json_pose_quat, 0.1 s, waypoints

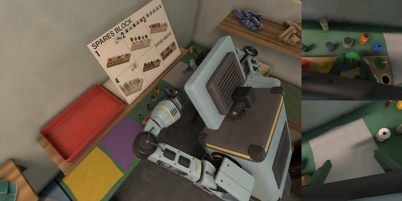R 515 -365 87, 49 -14 -86, -26 -96 1, 110. L 532 -19 107, 63 -20 -75, -30 -95 0, 37. Base. Camera 235 456 969, 35 -41 -84, -82 -57 -6
{"right": {"position": [0.515, -0.365, 0.087], "rotation": [0.038, 0.956, -0.128, 0.262], "gripper": 0.110}, "left": {"position": [0.532, -0.019, 0.107], "rotation": [0.055, 0.925, -0.142, 0.348], "gripper": 0.037}, "base": [0.000, 0.000, 0.000]}

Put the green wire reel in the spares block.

{"left": {"position": [0.517, -0.069, 0.108], "rotation": [0.064, 0.928, -0.164, 0.329], "gripper": 0.026}}
